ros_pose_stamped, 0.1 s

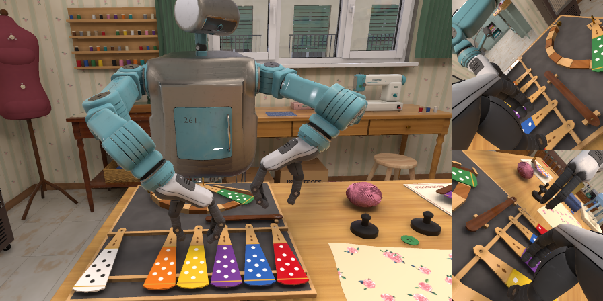R 620 0 52, -1 0 -100, 0 100 0, 42, tips 15 18 124, 21 75 125, 4 75 125. L 580 173 105, 1 0 -100, 0 100 0, 41, tips 15 -19 124, 21 -75 125, 4 -75 125. Base. Camera 1112 49 385, -95 3 -30, 3 100 -1
right_pose: {position: {x: 0.6204, y: 0.0003, z: 0.0525}, orientation: {x: 0.002, y: -1.000, z: -0.002, w: 0.006}}
right_gripper: {position: 0.0416}
right_thumb: {thumb_x: 0.0154, thumb_y: 0.0185, thumb_z: 0.1244}
right_index: {index_x: 0.0210, index_y: 0.0747, index_z: 0.1251}
right_middle: {middle_x: 0.0040, middle_y: 0.0755, middle_z: 0.1250}
left_pose: {position: {x: 0.5800, y: 0.1728, z: 0.1048}, orientation: {x: -0.001, y: 1.000, z: -0.001, w: 0.004}}
left_gripper: {position: 0.0413}
left_thumb: {thumb_x: 0.0153, thumb_y: -0.0188, thumb_z: 0.1238}
left_index: {index_x: 0.0211, index_y: -0.0748, index_z: 0.1253}
left_middle: {middle_x: 0.0042, middle_y: -0.0753, middle_z: 0.1251}
base: {forward: 0.0000, left: 0.0000, turn_left: 0.000}

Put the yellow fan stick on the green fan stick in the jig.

right_pose: {position: {x: 0.6212, y: 0.0004, z: 0.0525}, orientation: {x: 0.002, y: -1.000, z: -0.001, w: 0.004}}
right_gripper: {position: 0.0420}
right_thumb: {thumb_x: 0.0154, thumb_y: 0.0179, thumb_z: 0.1244}
right_index: {index_x: 0.0210, index_y: 0.0749, index_z: 0.1250}
right_middle: {middle_x: 0.0040, middle_y: 0.0757, middle_z: 0.1250}
left_pose: {position: {x: 0.5799, y: 0.1727, z: 0.1047}, orientation: {x: -0.001, y: 1.000, z: -0.001, w: 0.004}}
left_gripper: {position: 0.0417}
left_thumb: {thumb_x: 0.0155, thumb_y: -0.0185, thumb_z: 0.1239}
left_index: {index_x: 0.0210, index_y: -0.0748, index_z: 0.1250}
left_middle: {middle_x: 0.0042, middle_y: -0.0755, middle_z: 0.1252}
base: {forward: 0.0000, left: -0.0001, turn_left: 0.000}
